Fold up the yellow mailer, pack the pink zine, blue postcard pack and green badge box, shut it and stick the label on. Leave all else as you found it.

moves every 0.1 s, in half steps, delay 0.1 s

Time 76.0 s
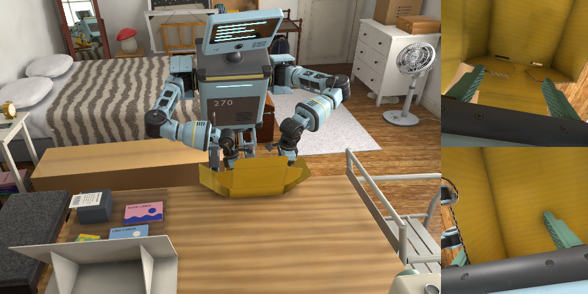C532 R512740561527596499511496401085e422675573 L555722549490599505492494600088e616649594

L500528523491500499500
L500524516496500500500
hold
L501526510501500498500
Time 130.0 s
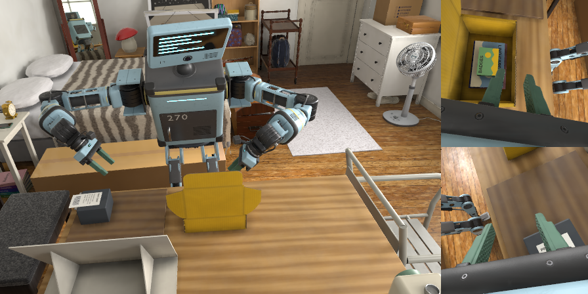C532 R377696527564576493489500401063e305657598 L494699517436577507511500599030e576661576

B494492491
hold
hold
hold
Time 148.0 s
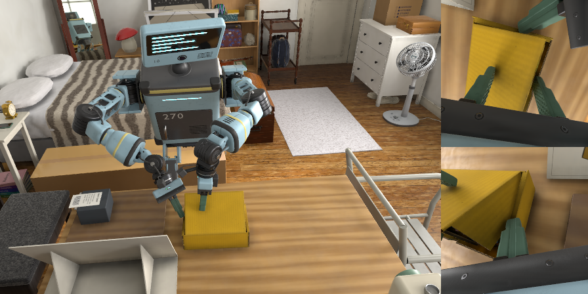C532 R456722483546574451415522453000e366650537 L474709485486599496495503600058e527643549

L502524504488498500500
hold
hold
hold
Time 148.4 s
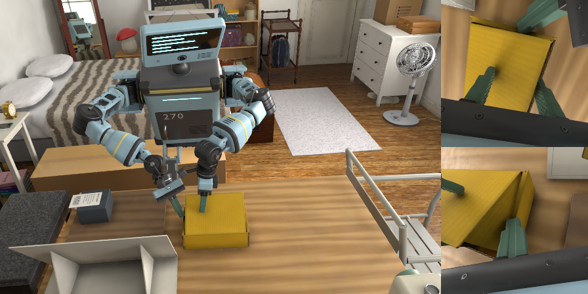C532 R456722483546574451415522453000e366650537 L474712486487598488494511599058e530643550

L504518505487498499500
L504526512475496499500
L504526516472494500500
L505526519479496499500e520480510
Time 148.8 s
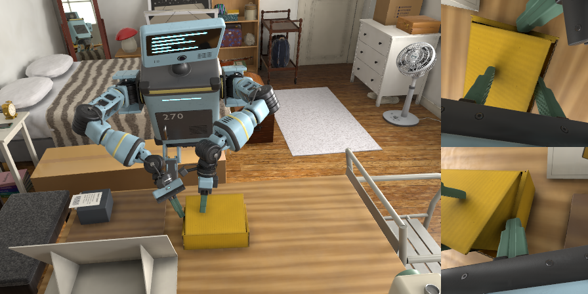C532 R456722483546574451415522453000e366650537 L474716487488595472492527596059e535640552

L500524519507500500500e498502499
L500524516537504501500e479528488
L498528511555506502500
L499530506555508502500
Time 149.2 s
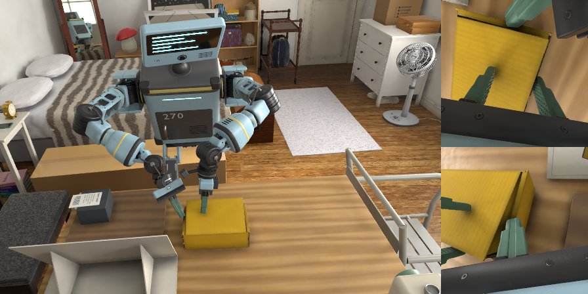C532 R456722483546574451415522453000e366650537 L474720491487599490494509599058e532644550

L498522503536506503503
L499512502
L500504500504500500500
hold
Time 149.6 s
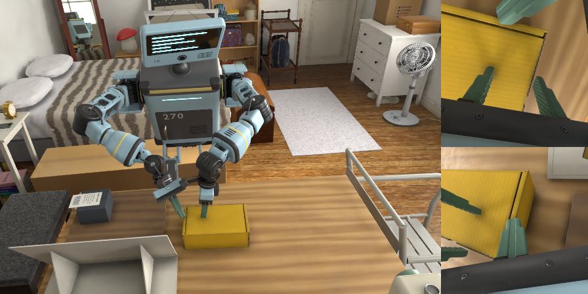C532 R456722483546574451415522453000e366650537 L474722491486599505496494600061e527650548

hold
hold
R492490505 L498474499
R486466512 L498446499
R485446517e479456511 L500428500e503458507
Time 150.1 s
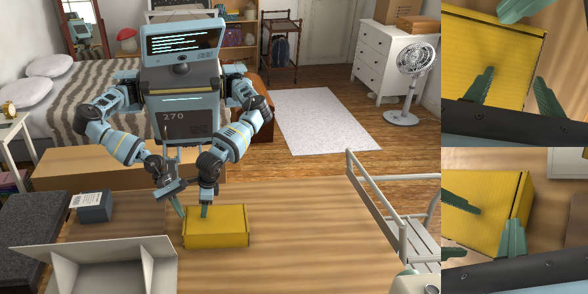C532 R456721484546575452415522453000e365649538 L474720491486599506496493600061e527649548

R485442517 L501434503
R491464511 L500460500
L501488498
hold
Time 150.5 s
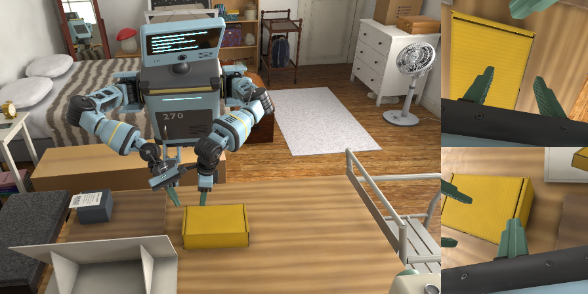C532 R453711487546575452415522453000e361641540 L474707491486599506496493600061e527642549

hold
hold
hold
R500500500 L500502500
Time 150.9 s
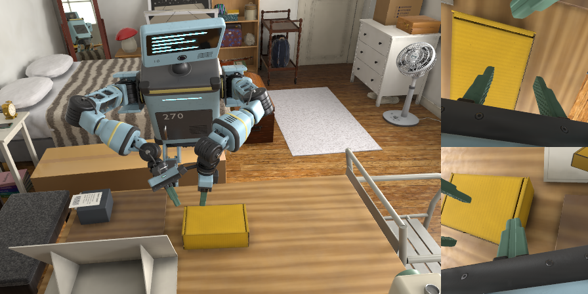C532 R453711487545575452415522453000e361641540 L474707491486599506497493600061e527642549

hold
L499502502
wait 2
R500500500
R476498504505502499525 L507500497499500502460
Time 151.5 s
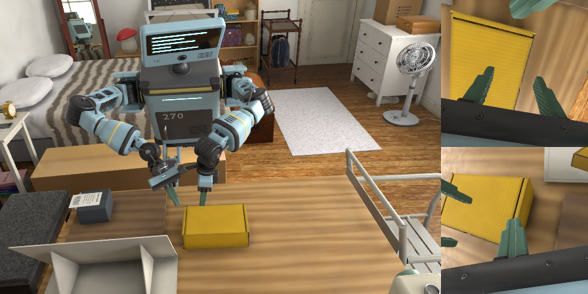C532 R453711487545575452415522453000e361641540 L474707491486599506497493600061e527642549

R430494512515502495500 L518498490495500504460
R396490517522502495500 L524496484493498508460
R386490518523504493500 L524494484491498507462
R388490519523504493500 L525496485491498507500
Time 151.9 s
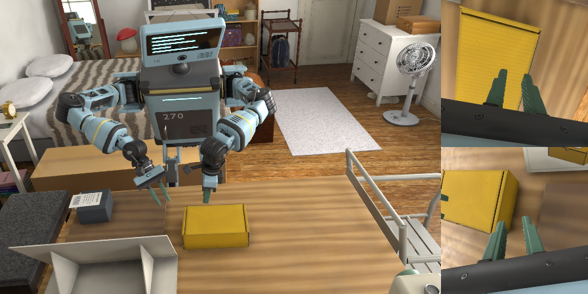C532 R434709490547579461414531458025e345640547 L478707489482598502496498600009e532642550

R390490520525502494500 L528496484491498507500
R390490520525502494500 L528496484493498508500
R390490520525502494500 L526496483493498508500
R389490517523504493500e439512554 L526496483491496507500
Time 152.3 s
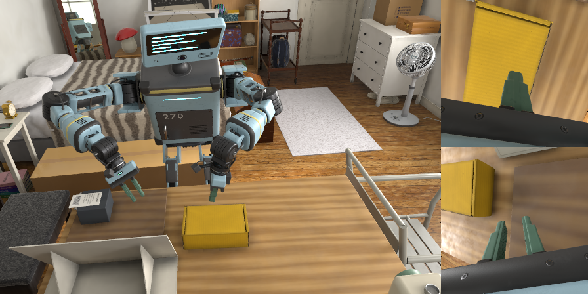C532 R410707494551582474415541466025e327645559 L484706485477597496494503600000e538643552

R390492516522504490500e446512554 L524496484491496507500
R392496517522502487500e451522554 L525494485491498507500e523498509
R391502518519502484500e455532552 L525496485493498508500e519500507
R393502515516504477500e461530549 L526492483491498507500
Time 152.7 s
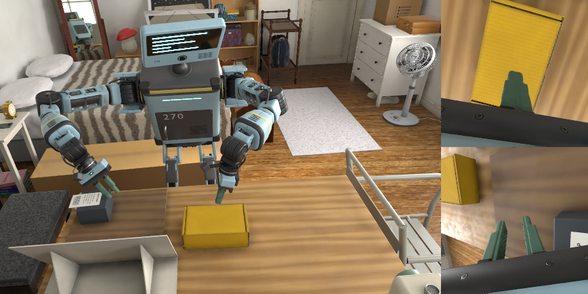C532 R386706497558580485419554475025e316649571 L490704482472595489492509599000e543643554

R395508516517504473500e469530544 L526496483491498507500
R396512514515504472500e476532539 L528496484491498507500
R397512513514504469500e485528526 L526492483491498507500
R396516514512504468500e491526515 L526496483493498508500
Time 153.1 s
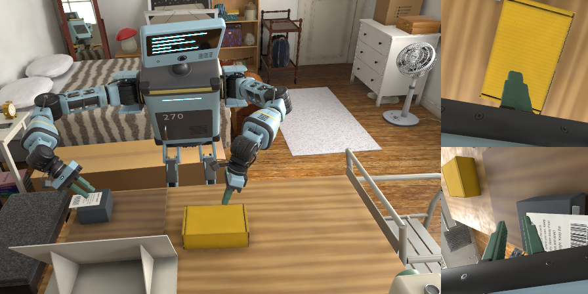C532 R363707500574567491432572485025e310655579 L496703478468593482490515598000e548643556

R394516513512504468500e498532503 L525502485493498508500
R402510511511504467500e505538491 L526492483491496507500
R417516510510504468500e513544482 L523494486492498505500
R429524509509502473500e523554470 L522498487494498506500
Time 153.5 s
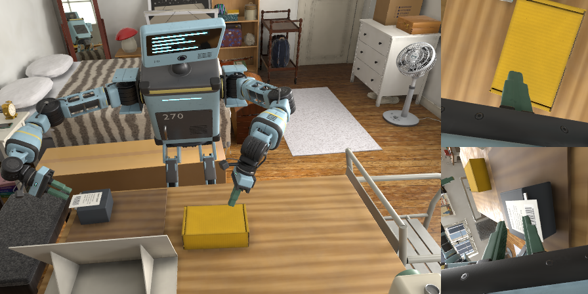C532 R342711503587548494452587493025e311663578 L501703475464590477487520597000e552646558

R460540504506502471500e532566463 L523494486494498506500
R492556502501500471500e541578464 L525496485494498506500
R506542501500500481500 L516498489495498504500
R503518502
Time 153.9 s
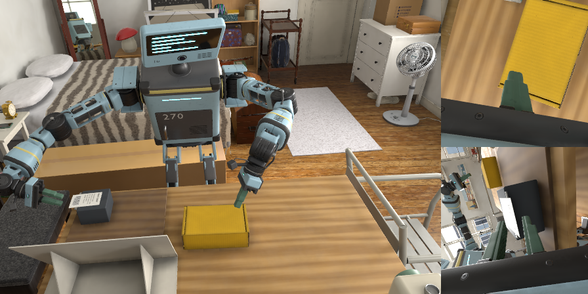C532 R338720503595531495469595495025e318677572 L506702472460588473485523596000e554647559

L499498502
hold
R504500498
R519500500
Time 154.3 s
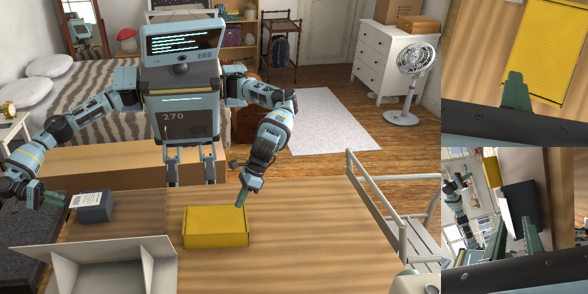C532 R338720503595530494469595495025e318677572 L505702472460588473485523596000e554647559

R535502505
R538502507e482504529
R535500505e487510525
R528500503e491506518
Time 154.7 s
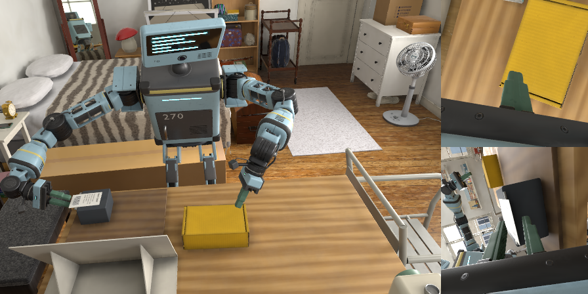C532 R345721504595531494469595495025e314677577 L505701472460588473485523596000e554647560

R524500503e493502512
R515500502
hold
R500498500
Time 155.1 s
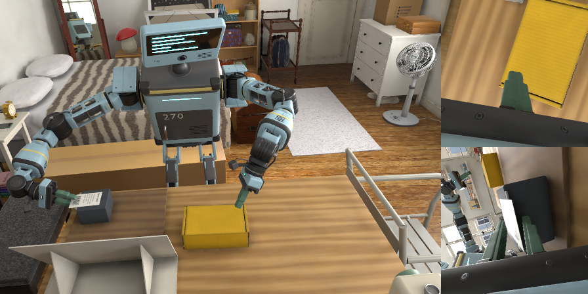C532 R349720505595531494469595495025e313678579 L505702472460588473485523596000e554647559

hold
R500500500500500500475
hold
hold
hold
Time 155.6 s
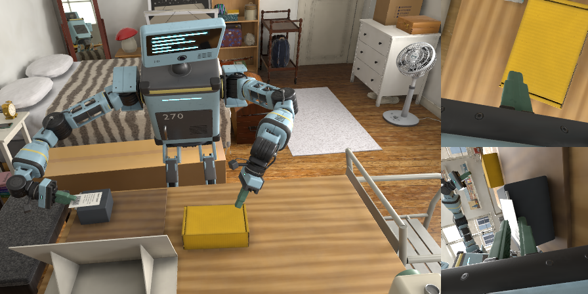C532 R349720505595530494470595495003e313677579 L505702472460588473485523596000e554647559

R498506499
R503482499500500507500
R506454501499500513500e481482528
R511430502498500515500e479476532
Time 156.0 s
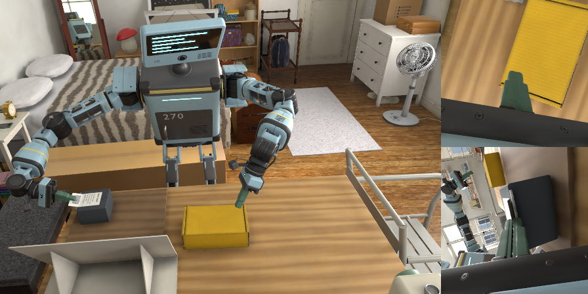C532 R349716505595532494468594495000e311675582 L505702472460588473485523596000e554647559

R515430502500502516500
R536438498504508521500
R560452494508518526500
R587478492514528532500
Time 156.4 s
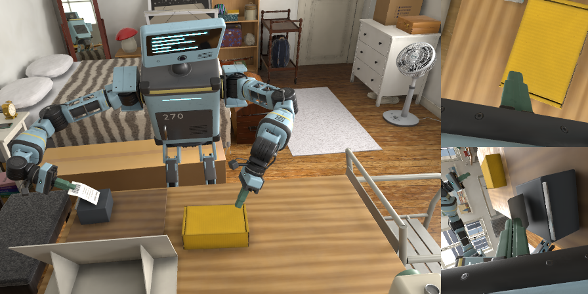C532 R355703505589546491454589498000e307668588 L505702472460588473485523596000e554647559

R604500490516536535500
R604510490515536533500
R596510492515534530500
R593512493515534530500
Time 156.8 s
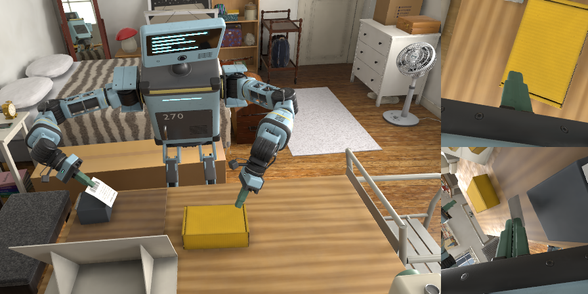C532 R376702503571567477436574520000e307666586 L505702472460588473485523596000e554647559

R594510491515536530500e532496435
R596510492513538529500e547496418
R599510490510538527500e559498410
R602510489505540522500e570500407
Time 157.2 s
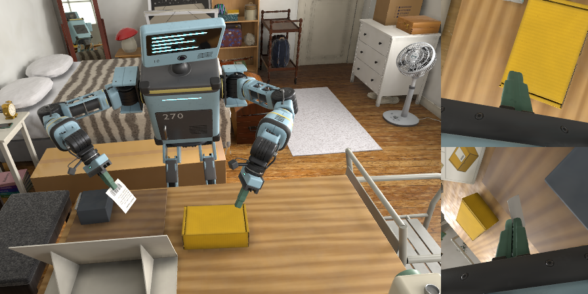C532 R397704502548582469431557545000e317666569 L505702472460588473485523596000e554647559

R604506490500540516500
R602508489493540512500
R601508488485540505500
R601506488479538499500
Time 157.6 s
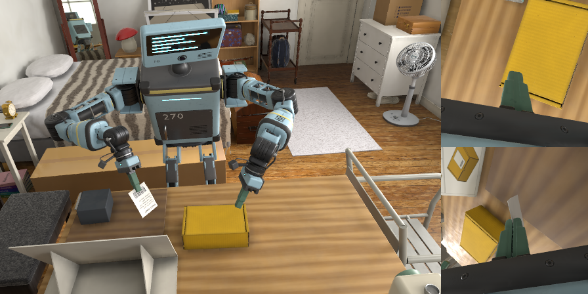C532 R420706500528586457441550563000e336667551 L505702472460588473485523596000e554647559

R599506487473536495500e599518445
R597504486466536491500e603522453
R597502486461534488500e611542464
R597504486459534487500e622574480
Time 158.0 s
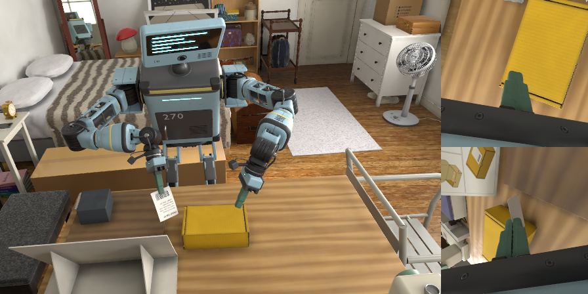C532 R441707497517573434461566564000e358673541 L505702472460588473485523596000e554647559

R597502486459534487500e632594498
R598502489459534487500e638600515
R597502491457534486500e642592532
R596502492456534488500e643578546
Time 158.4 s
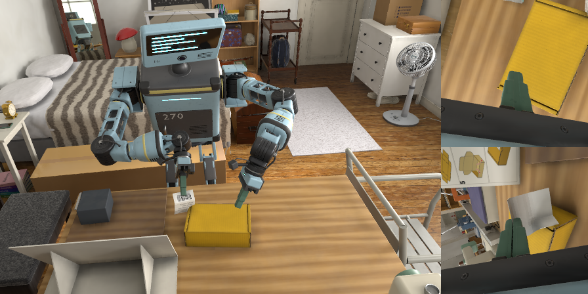C532 R459707495505553415480584551000e380688541 L505702472460588473485523596000e554647559

R591502492458534489500e642562560
R578502495464528490500e624544561
R543502498480516495500e571520538
hold
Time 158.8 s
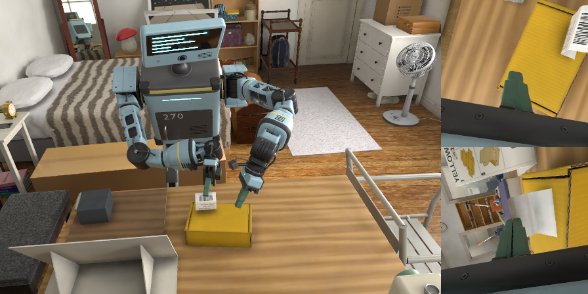C532 R480707494486525404499597525000e412702554 L506702472460588473485523596000e554647559

R496502495
hold
R500496500
R501482503e501506505
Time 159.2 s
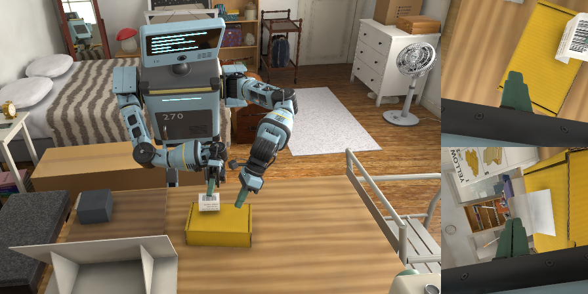C532 R480708493485524404499597524000e412702554 L505702472460588473485523596000e554647559

R497468505e503512511
R491466507e498516511
R482470506e491520511
R471480506e483526513
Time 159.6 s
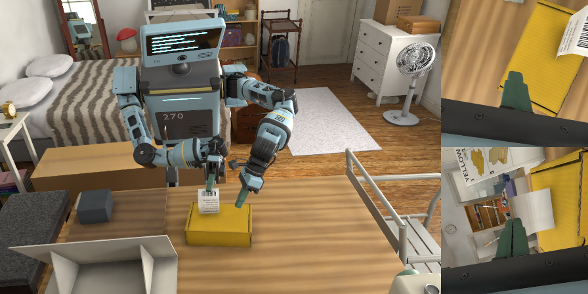C532 R479701494485524404499597525000e412705556 L505702472460588473485523596000e554647559

R469484505e481524512
Re489514507
R496498500
R500500500
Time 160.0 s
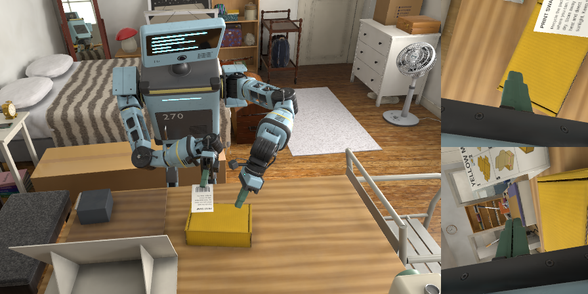C532 R474699495485524404499597525000e409708558 L505702472460588473485523596000e554647559

hold
B500501500
B500505497
B500513493
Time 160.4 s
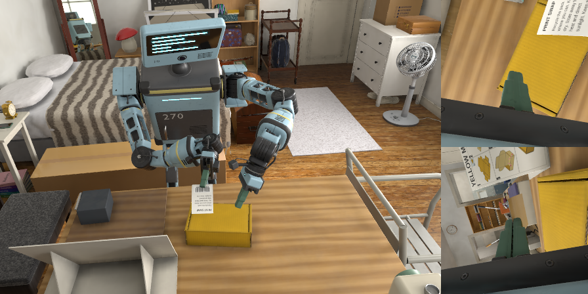C532 R474699495485524404499597524000e409708558 L505702472460588473485523596000e554647559

B499521488
B499527485
B499530482
B499532481
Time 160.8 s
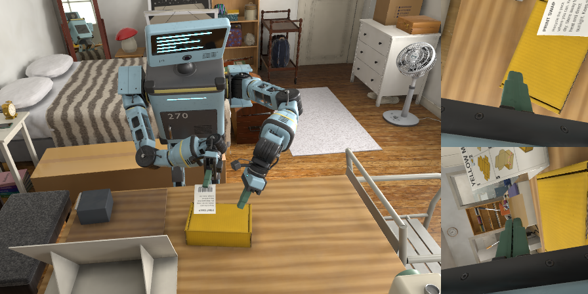C532 R477699495482524405500597525000e414708560 L508702471460588474488523597000e559647557

B499532482
B499529484
B499524486
B499517489
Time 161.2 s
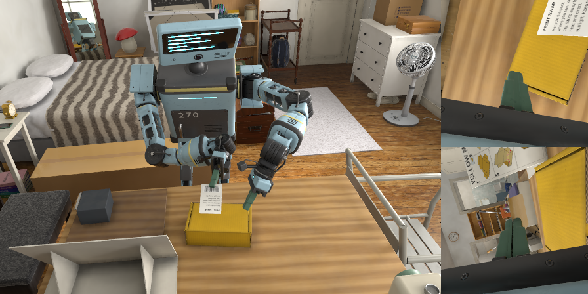C532 R483699495477524406501597524000e424708563 L513702470458588476493523597000e568647552

B499510494
hold
hold
hold
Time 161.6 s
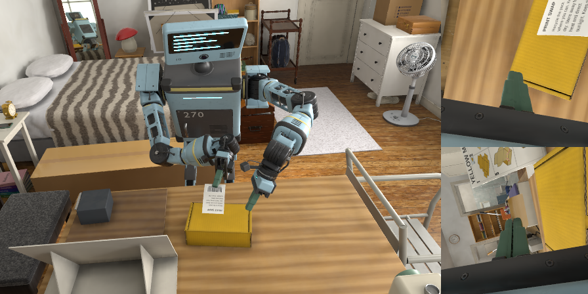C532 R485699495475524406501597524000e427708564 L514702469458588477495523597000e571647551

hold
hold
R501518498e503516514 L476508504
R499536497e505530526 L453518509
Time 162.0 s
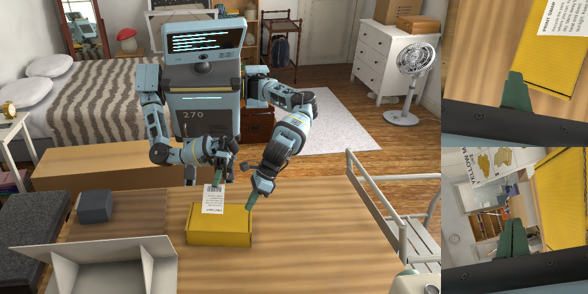C532 R485699495475524406502597524000e427709565 L514702469458588477495523597000e571647550

R498544499498500499500e505536534 L440522511
R499542497497500501500e505532534 L445520509
R499542497 L444520511
R499542497497500501500 L444520511
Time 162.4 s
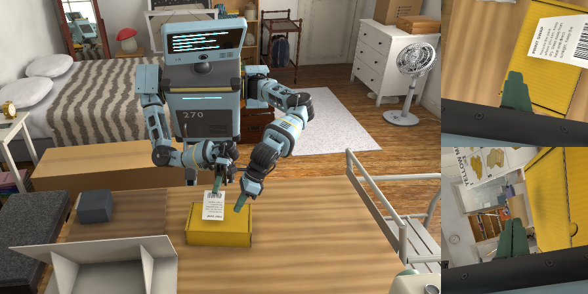C532 R485707495475523406502597524000e428715571 L503706471458588477495523597000e567648548

R499540497 L443520510
R499536497 L444522508
R499530497498500499500 L445522509e467502489
R499524495497500501500 L450524510e467502489
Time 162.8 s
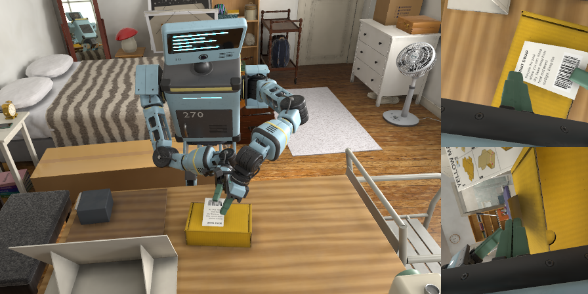C532 R485716494474522406501597522000e428718574 L489711473458588477495523597000e559650545

R499514497 L468534506e480510495
L489546503
L500546500
L500538500
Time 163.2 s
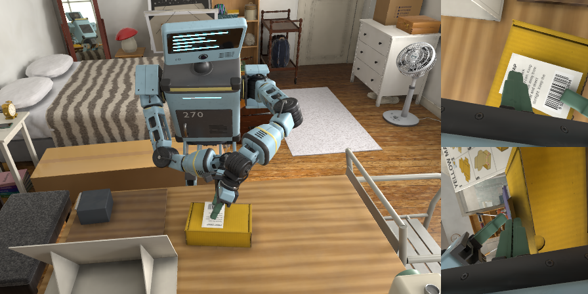C532 R485719493474521406501598521000e428718574 L483717474458588477495524597000e555652544

L500520500
L500508500
hold
hold
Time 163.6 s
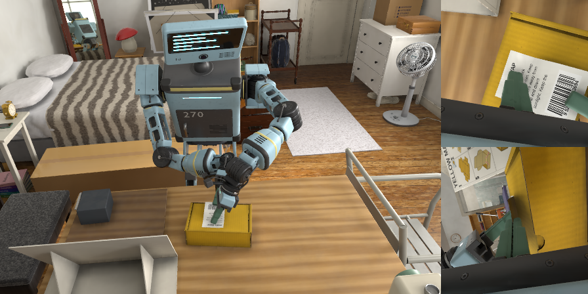C532 R485719493474521406501598521000e428718574 L484722474458587477495524597000e555655544

R500500500498500499510
R500500500498500499508
R500500500500500500500
hold
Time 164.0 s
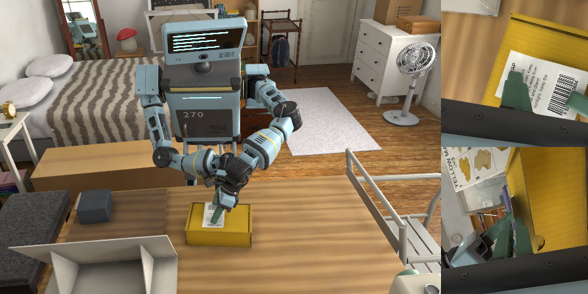C532 R485719493475520405502598520006e428718574 L484722474458587477495524597000e555655544

R500498512
R502498536
R505498557
R508496563e502528539
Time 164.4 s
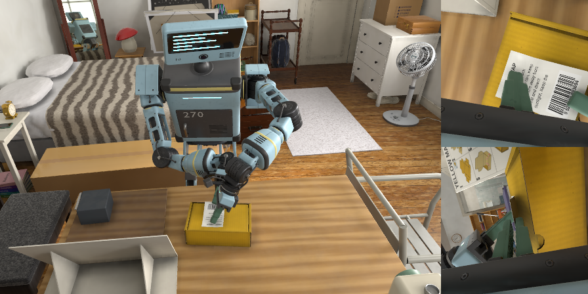C532 R485719498475521405501598521006e427721577 L483722474458588477495523597000e555655544

R486494550e489532538 L501498498
R450486537e465538542 L501484498
R421480527e442534535 L503478518500500500500
R416476524500500500500e434526528 L505484554
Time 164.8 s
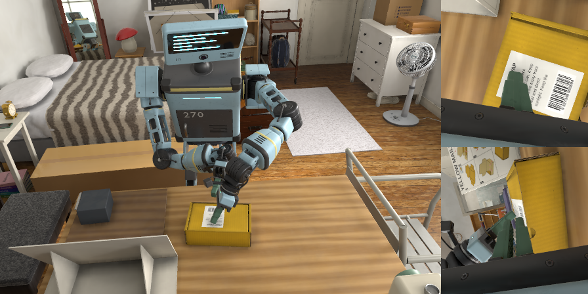C532 R479716508475521405501598521006e420728585 L483720474458588477495523597000e557653544

R417476525e442526538 L506506564
R419478526e444524539 L503522534
R435484519 L500526507
R468492506
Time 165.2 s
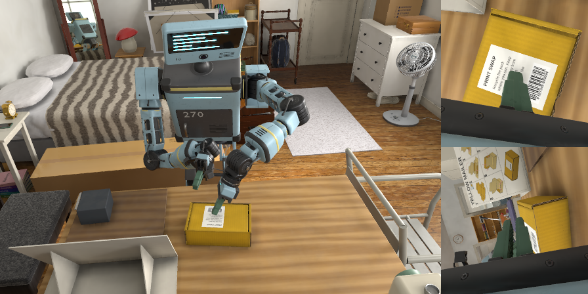C532 R463712513475521405501598521006e411732591 L484721484458587476495524597000e562650546

L498498499
L498484499
L500478519
L504486556e530466516
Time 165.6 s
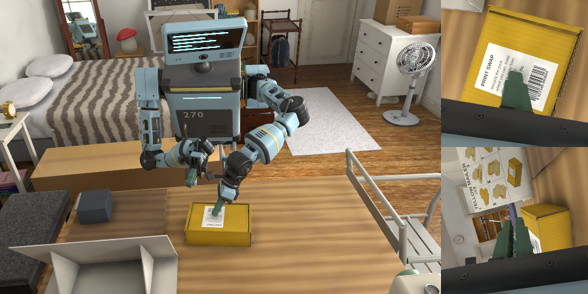C532 R459711514475521405501598521006e408733592 L484720484458587477495524597000e563649547

L507506562e528472515
L503522534
L500526507
hold
